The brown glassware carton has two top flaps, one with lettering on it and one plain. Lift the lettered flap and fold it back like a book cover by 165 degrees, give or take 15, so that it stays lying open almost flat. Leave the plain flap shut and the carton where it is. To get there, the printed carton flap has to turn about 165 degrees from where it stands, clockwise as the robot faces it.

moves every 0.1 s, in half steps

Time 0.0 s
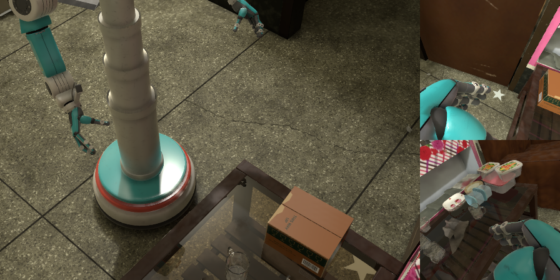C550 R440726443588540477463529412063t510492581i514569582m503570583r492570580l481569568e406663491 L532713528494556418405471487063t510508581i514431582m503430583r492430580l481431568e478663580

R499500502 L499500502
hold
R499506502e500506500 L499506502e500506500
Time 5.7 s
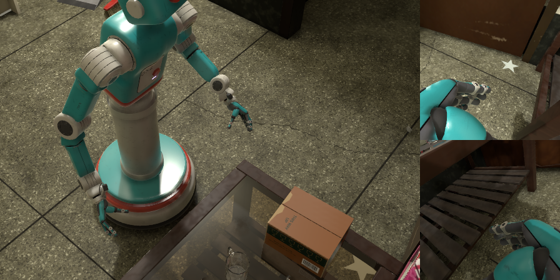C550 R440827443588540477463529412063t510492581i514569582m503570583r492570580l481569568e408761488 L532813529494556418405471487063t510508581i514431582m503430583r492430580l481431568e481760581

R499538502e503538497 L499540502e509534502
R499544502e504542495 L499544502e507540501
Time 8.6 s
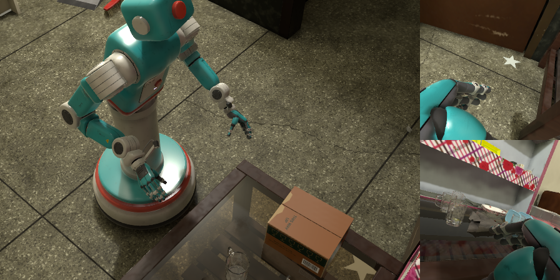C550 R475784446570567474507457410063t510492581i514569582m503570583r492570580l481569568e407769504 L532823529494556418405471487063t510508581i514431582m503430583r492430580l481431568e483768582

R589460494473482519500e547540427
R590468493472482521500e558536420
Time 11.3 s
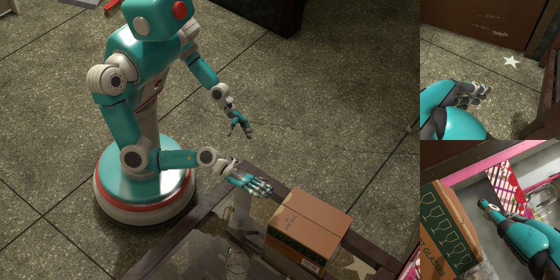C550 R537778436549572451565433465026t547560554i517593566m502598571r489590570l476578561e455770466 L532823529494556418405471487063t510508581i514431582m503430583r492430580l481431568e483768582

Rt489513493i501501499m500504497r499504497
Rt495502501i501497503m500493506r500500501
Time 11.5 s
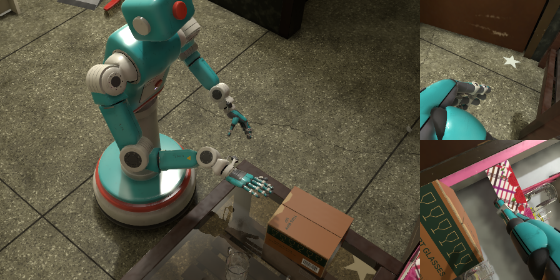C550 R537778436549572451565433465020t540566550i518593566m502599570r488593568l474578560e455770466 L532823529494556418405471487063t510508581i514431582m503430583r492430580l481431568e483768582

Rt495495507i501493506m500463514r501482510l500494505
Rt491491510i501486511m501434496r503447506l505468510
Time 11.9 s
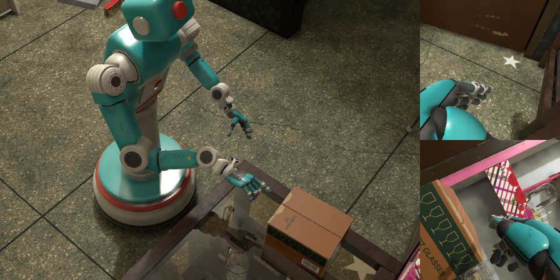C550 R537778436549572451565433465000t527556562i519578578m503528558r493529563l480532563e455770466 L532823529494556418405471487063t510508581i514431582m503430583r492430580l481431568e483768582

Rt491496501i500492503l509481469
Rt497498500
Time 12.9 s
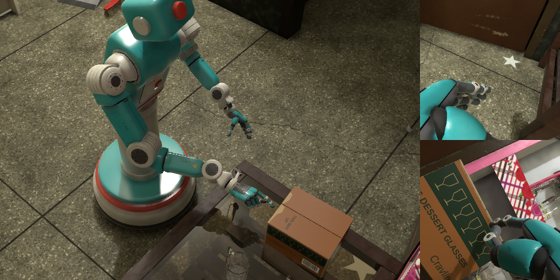C550 R541788431550572451564432465000t522551562i519572580m504526542r494524539l486524536e460769469 L532823529494556418405471487063t510508581i514431582m503430583r492430580l481431568e483768582

R515508489
R509500492
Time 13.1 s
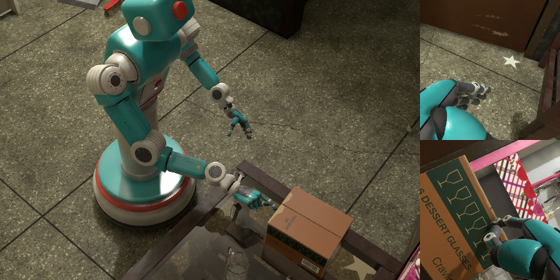C550 R543789430550572451564432465000t522551562i519572580m504526542r494524539l486524536e463768470 L532823529494556418405471487063t510508581i514431582m503430583r492430580l481431568e483768582

R504492495
R501486498i500499501
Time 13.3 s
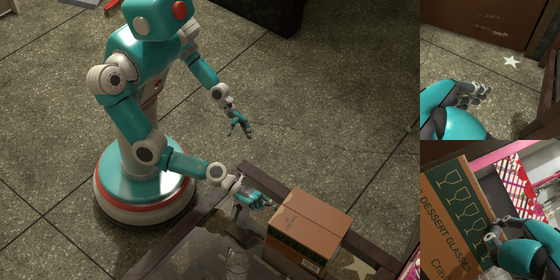C550 R543789430550572451564432465000t522551562i519570580m504526542r494524539l486524536e464767470 L532823529494556418405471487063t510508581i514431582m503430583r492430580l481431568e483768582

R500482500
R500478500i500502500
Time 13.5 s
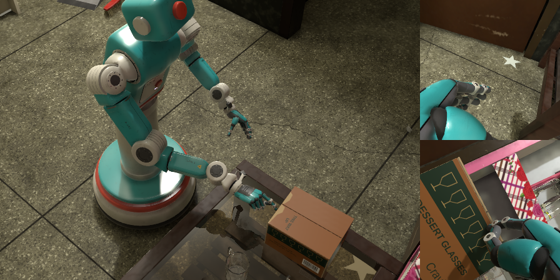C550 R544787430550572451564432465000t522551562i518567582m504526542r494524539l486524536e464767469 L532823529494556418405471487063t510508581i514431582m503430583r492430580l481431568e483768582

R502472501500500503500i501504499
R501466498499500504500i501506498
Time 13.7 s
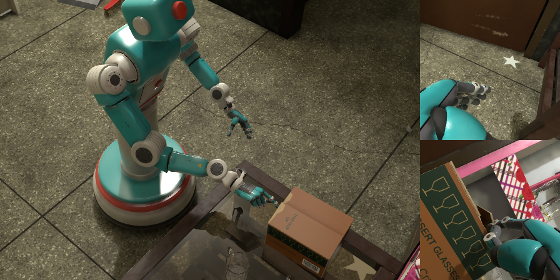C550 R544784430549572451565433465000t522551562i519570581m504526542r494524539l486524536e464767468 L532823529494556418405471487063t510508581i514431582m503430583r492430580l481431568e483768582

R495458493498500506500i501505498
R492458488498500506500i500502499
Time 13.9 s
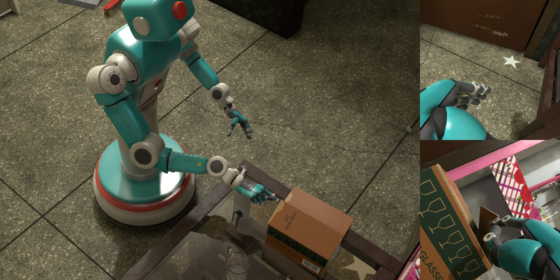C550 R544780429548573451566433466000t522551562i519572580m504526542r494524539l486524536e463766466 L532823529494556418405471487063t510508581i514431582m503430583r492430580l481431568e483768582

R494474492499500504500
hold
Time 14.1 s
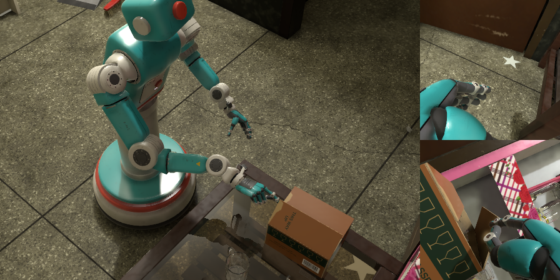C550 R543777428546574450568435466000t522551562i519573580m504526542r494524539l486524536e462765464 L532823529494556418405471487063t510508581i514431582m503430583r492430580l481431568e483768582

R497496500
hold
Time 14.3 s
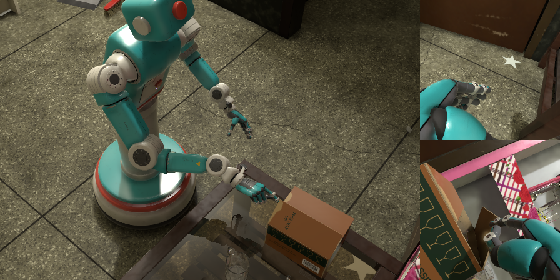C550 R543777428546574450568435466000t522551562i519573580m504526542r494524539l486524536e462765463 L532823529494556418405471487063t510508581i514431582m503430583r492430580l481431568e483768582

hold
hold
R496496499
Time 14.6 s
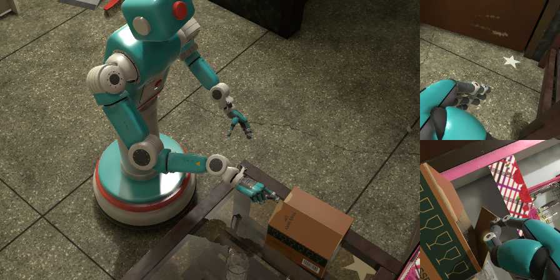C550 R543777428546574450568435466000t522551562i519573580m504526542r494524539l486524536e462765463 L532823529494556418405471487063t510508581i514431582m503430583r492430580l481431568e483768582

R486482483499500504500
R474470462496502507500
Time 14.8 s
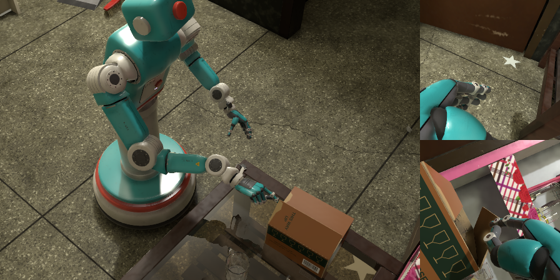C550 R542776427545574450569435466000t522551562i519573580m504526542r494524539l486524536e461764462 L532823529494556418405471487063t510508581i514431582m503430583r492430580l481431568e483768582

R468472451496502507500
R465484446498502509500
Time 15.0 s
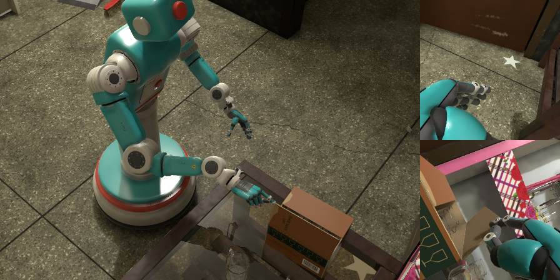C550 R539773421543574449570437467000t522551562i519573580m504526542r494524539l486524536e459762458 L532823529494556418405471487063t510508581i514431582m503430583r492430580l481431568e483768582

R463500445
R465516449
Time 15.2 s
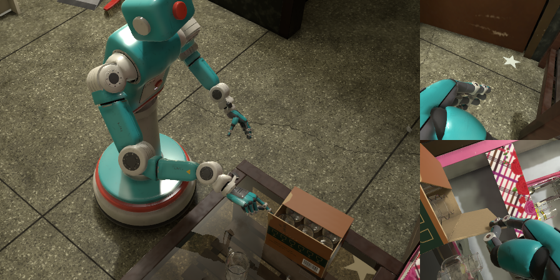C550 R535773415540575448572439467000t522551562i519573580m504526542r494524539l486524536e457761454 L532823529494556418405471487063t510508581i514431582m503430583r492430580l481431568e483768582

R470528458
R475532468
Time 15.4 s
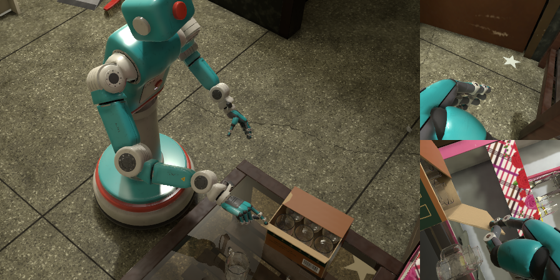C550 R532776411540575448572439467000t522551562i519573580m504526542r494524539l486524536e455760453 L532823529494556418405471487063t510508581i514431582m503430583r492430580l481431568e483768582

R483528477
R489522488
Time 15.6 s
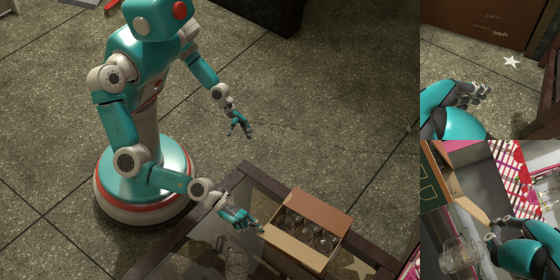C550 R530779408540575448572439467000t522551562i519573580m504526542r494524539l486524536e454761453 L532823529494556418405471487063t510508581i514431582m503430583r492430580l481431568e483768582

R495512496
R497502500
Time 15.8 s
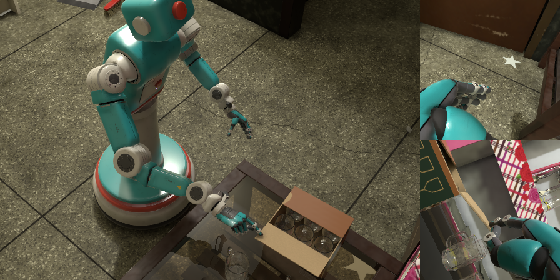C550 R530781407540575448572439467000t522551562i519573580m504526542r494524539l486524536e454761454 L532823529494556418405471487063t510508581i514431582m503430583r492430580l481431568e483768582

hold
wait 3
R499496502
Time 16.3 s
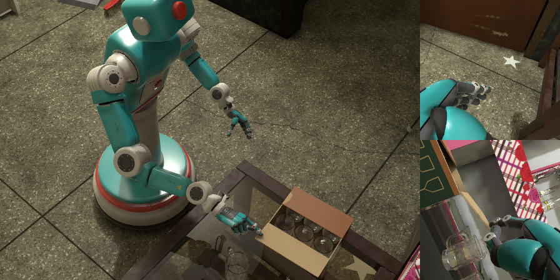C550 R530781407540575448572439467000t522551562i519573580m504526542r494524539l486524536e454761454 L532823529494556418405471487063t510508581i514431582m503430583r492430580l481431568e483768582

hold
hold
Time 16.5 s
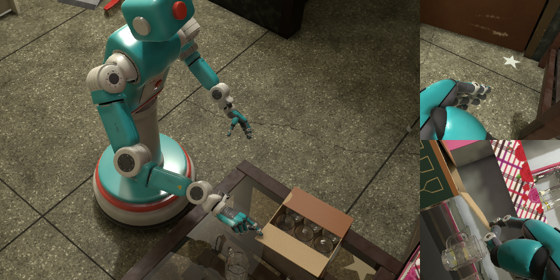C550 R530781407540575448572439467000t522551562i519573580m504526542r494524539l486524536e454761454 L532823529494556418405471487063t510508581i514431582m503430583r492430580l481431568e483768582

hold
R494476508
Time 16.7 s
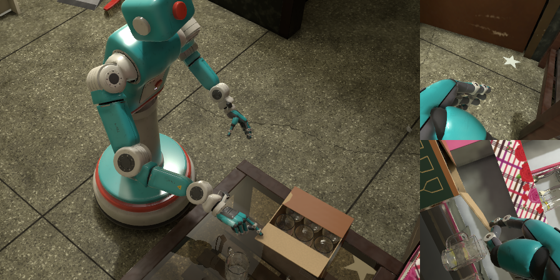C550 R530780407540575448571439466000t522551562i519573580m504526542r494524539l486524536e454761454 L532823529494556418405471487063t510508581i514431582m503430583r492430580l481431568e483768582

R487452515
R477436530501498496500e459492478
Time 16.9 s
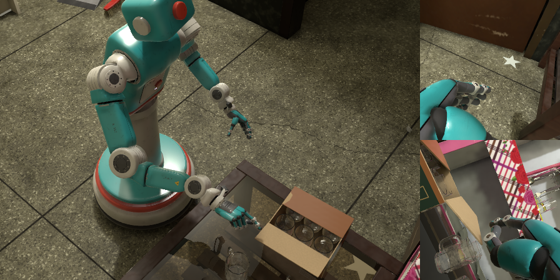C550 R528774409541575448571438467000t522551562i519573580m504526542r494524539l486524536e452760452 L532823529494556418405471487063t510508581i514431582m503430583r492430580l481431568e483768582

R464430545502498491500e449494480
R453434558503498490500
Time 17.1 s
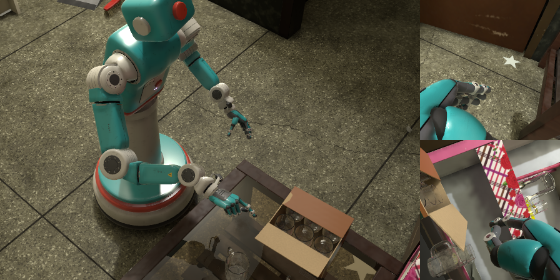C550 R525769413543574449570437467000t522551562i519573580m504526542r494524539l486524536e446760450 L532823529494556418405471487063t510508581i514431582m503430583r492430580l481431568e483768582

R450444565503498490500
R452460559503500490500
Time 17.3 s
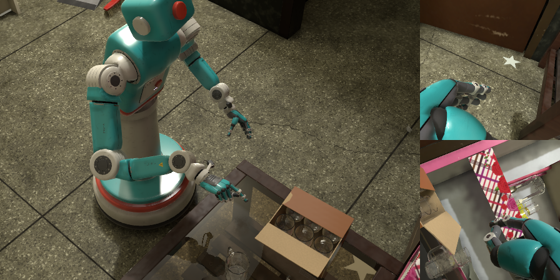C550 R519761422547573450567434466000t522551562i519573580m504526542r494524539l486524536e440760449 L532823529494556418405471487063t510508581i514431582m503430583r492430580l481431568e483768582

R463474547503500490500
R478486526
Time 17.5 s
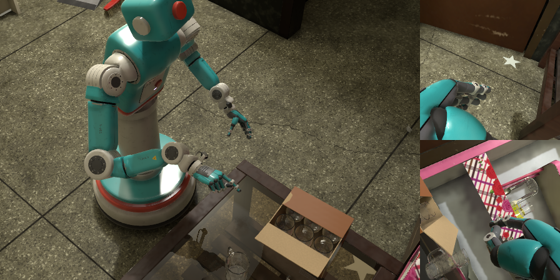C550 R516760425549572451565433465000t522551562i519573580m504526542r494524539l486524536e435761450 L532823529494556418405471487063t510508581i514431582m503430583r492430580l481431568e483768582

hold
hold
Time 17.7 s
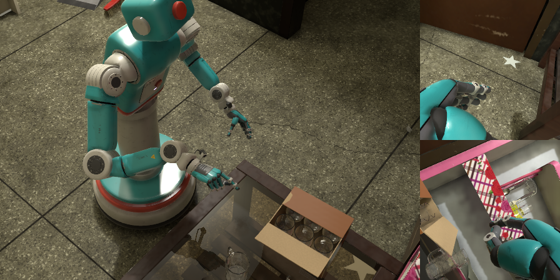C550 R515759426549572451565432465000t522551562i519573580m504526542r494524539l486524536e435762451 L532823529494556418405471487063t510508581i514431582m503430583r492430580l481431568e483768582

R499500502
hold
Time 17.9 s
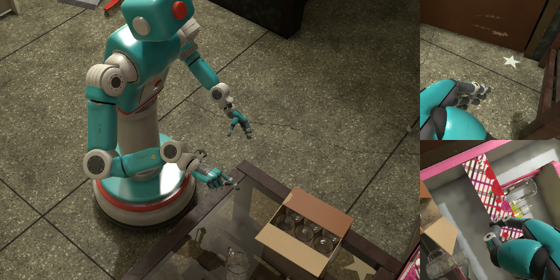C550 R515759426549572451565432465000t522551562i519573580m504526542r494524539l486524536e435762451 L532823529494556418405471487063t510508581i514431582m503430583r492430580l481431568e483768582

hold
hold
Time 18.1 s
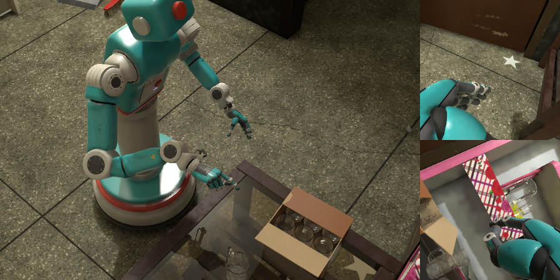C550 R515759426549572451565432465000t522551562i519573580m504526542r494524539l486524536e435762451 L532823529494556418405471487063t510508581i514431582m503430583r492430580l481431568e483768582

hold
hold
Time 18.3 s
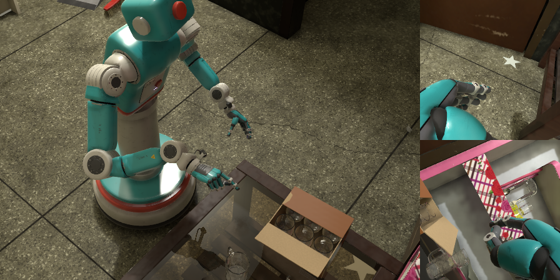C550 R515759426549572451565432465000t522551562i519573580m504526542r494524539l486524536e435762451 L532823529494556418405471487063t510508581i514431582m503430583r492430580l481431568e483768582

done
